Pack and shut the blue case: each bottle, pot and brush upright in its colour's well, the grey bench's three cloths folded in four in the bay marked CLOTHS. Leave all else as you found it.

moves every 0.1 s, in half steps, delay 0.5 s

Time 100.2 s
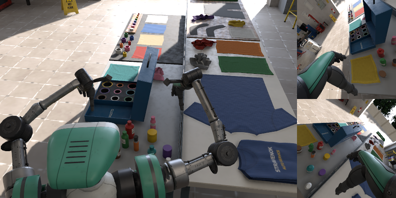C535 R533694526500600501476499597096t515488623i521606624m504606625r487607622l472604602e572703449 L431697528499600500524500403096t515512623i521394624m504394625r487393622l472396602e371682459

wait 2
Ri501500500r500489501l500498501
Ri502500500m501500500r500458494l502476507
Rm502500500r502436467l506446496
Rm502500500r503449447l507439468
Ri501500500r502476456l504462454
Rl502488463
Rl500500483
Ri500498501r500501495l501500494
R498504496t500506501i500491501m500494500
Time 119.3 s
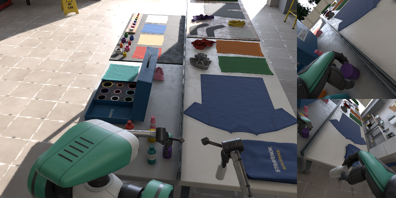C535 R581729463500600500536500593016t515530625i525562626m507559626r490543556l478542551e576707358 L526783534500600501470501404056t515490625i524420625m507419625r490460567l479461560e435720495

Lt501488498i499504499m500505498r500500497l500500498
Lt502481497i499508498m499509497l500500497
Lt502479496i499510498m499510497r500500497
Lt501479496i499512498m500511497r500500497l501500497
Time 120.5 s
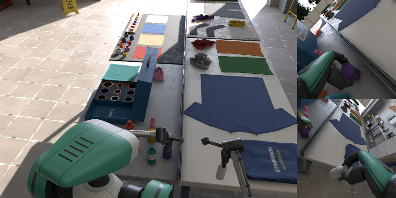C535 R581729463500600500536500593016t515530625i525562626m507559626r490543556l478542551e576707358 L526783534500600501470501404045t515485624i524426625m507425625r490460561l479460555e435720495

hold
L499496498
Lr500499499l500499499
L500498500
hold
L500498500
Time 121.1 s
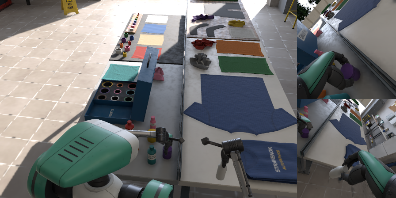C535 R581729463500600500536500593016t515530624i525562626m507559625r490543556l478542551e576707358 L526783534500600501470501404045t515485624i524426625m507425625r490459557l479460552e435720495

L500488500
L499476498
L499466498
L500458500
L500444500
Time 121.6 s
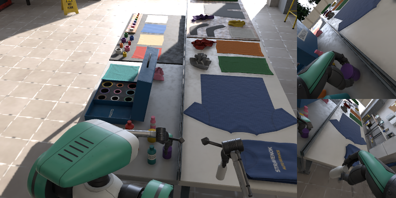C535 R581729463500600500536500593016t515530624i525562626m507559625r490543556l478542551e576707358 L526783534500600501470501404045t515485624i524426625m507425625r490458556l478459551e435720495

L498430501
L498418501
L493410499
L480408496
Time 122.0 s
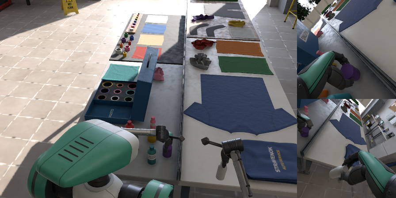C535 R581729463500600500536500593016t515530624i525562626m507559625r490543556l478542551e576707358 L526779534500600501470501404045t515485624i524426625m507425625r490458556l478458551e434718495

L463414496498502501500
L441428493498506501500
L426444489500510500500
L414458487500512500500
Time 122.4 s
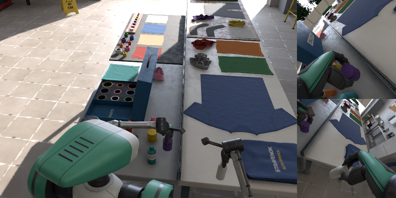C535 R581729463500600500536500593016t515530624i525562626m507559625r490543556l478542551e576707358 L526765534500600501470501404045t515485624i524426625m507425625r490458556l478458551e433712496

L410468487498512501500
L409472486498512501500
L409472486498510501500
L407472486498510501500
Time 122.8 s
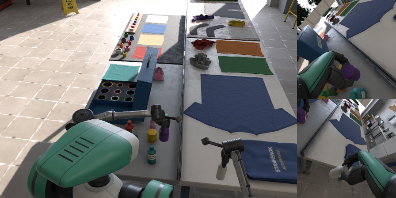C535 R581730463500600500536500593016t515530624i525562626m507559625r490543556l478542551e576707358 L518747533500600500468500405045t515485624i524426625m507425625r490458556l478458551e425703499

L410472487498512501500
L412472487498512501500
L416474487500510500500
L427478490500508500500
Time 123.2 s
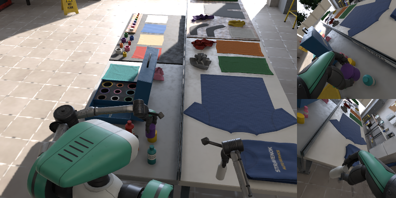C535 R581729463500600500536500593016t515530624i525562626m507559625r490543556l478542551e576707358 L499739530500600501460501408045t515485624i524426625m507425625r490458556l478458551e404701501

L441482493498506501500
L457486494498504501500
L473490495498504501500
L486494498
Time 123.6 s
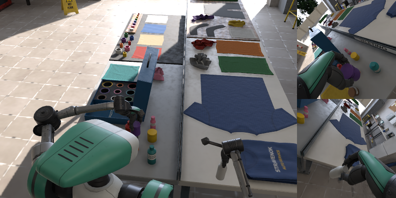C535 R581729463500600500536500593016t515530624i525562626m507559625r490543556l478542551e576707358 L480733528500600500453500412045t515485624i524426625m507425625r490458556l478458551e384700498

L496498500
hold
hold
hold
